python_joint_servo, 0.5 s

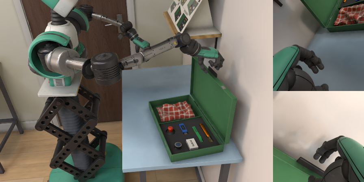R joints 99 43 -92 76 65 -47 37, 703 -202 314, 26 4 -96, 96 13 27, 35, tips 15 22 124, 23 72 126, 6 72 125, -10 40 66, -22 39 60. L joints 40 86 -49 128 72 -40 11, 426 236 177, 8 -5 -100, -82 56 -9, 30, tips 15 -24 125, 24 -69 125, 6 -69 126, -10 -40 66, -21 -39 60. Torso joints 296. Base. Camera 363 -1170 855, 0 84 -54, 100 -4 -7
right.servo_j([1.737, 0.743, -1.604, 1.333, 1.136, -0.815, 0.648])
right.gripper.move(0.035)
right.move_thumb(0.015, 0.022, 0.124)
right.move_index(0.023, 0.072, 0.126)
right.move_middle(0.006, 0.072, 0.125)
right.move_ring(-0.010, 0.040, 0.066)
right.move_little(-0.022, 0.039, 0.060)
left.servo_j([0.695, 1.502, -0.852, 2.236, 1.256, -0.694, 0.190])
left.gripper.move(0.030)
left.move_thumb(0.015, -0.024, 0.125)
left.move_index(0.024, -0.069, 0.125)
left.move_middle(0.006, -0.069, 0.126)
left.move_ring(-0.010, -0.040, 0.066)
left.move_little(-0.021, -0.039, 0.060)
torso.move(0.296)
base.move(0.000, 0.000, 0.000)

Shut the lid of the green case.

right.servo_j([1.720, 1.001, -1.642, 1.758, 0.907, -0.835, 0.917])
right.move_index(0.023, 0.072, 0.125)
right.move_ring(-0.010, 0.040, 0.067)
left.servo_j([0.696, 1.503, -0.851, 2.239, 1.255, -0.696, 0.193])
